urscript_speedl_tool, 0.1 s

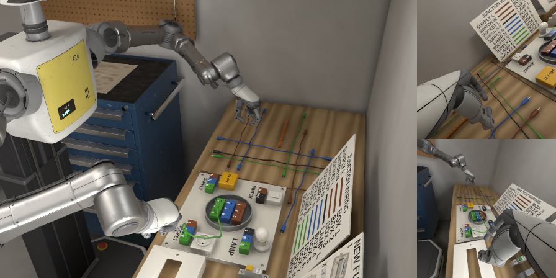R -148 726 703, -21 93 29, 80 0 60, 14, tips 15 29 134, 17 72 136, 7 47 81, -11 43 71. L 119 829 1333, -4 100 -2, -87 -2 49, 6, tips 17 -34 122, 18 -67 123, 7 -47 80, -11 -44 71. Base. Camera 966, -2 56 83, 100 3 0

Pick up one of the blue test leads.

speedl(in_tool([0.000, 0.000, 0.000, 0.00, 0.00, 0.00]), a=5) # right
rq_move(220) # right
set_thumb([0.000, 0.000, 0.000]) # right
set_index([0.000, 0.000, 0.000]) # right
set_middle([0.000, 0.000, 0.000]) # right
set_ring([0.000, 0.000, 0.000]) # right
speedl(in_tool([-0.140, 0.001, 0.186, 0.08, -0.08, -0.60]), a=5) # left
rq_move(240) # left
set_thumb([0.000, 0.000, 0.000]) # left
set_index([0.000, 0.000, 0.000]) # left
set_middle([0.000, 0.000, 0.000]) # left
set_ring([0.000, 0.000, 0.000]) # left
set_base([0.000, 0.000, 0.00])
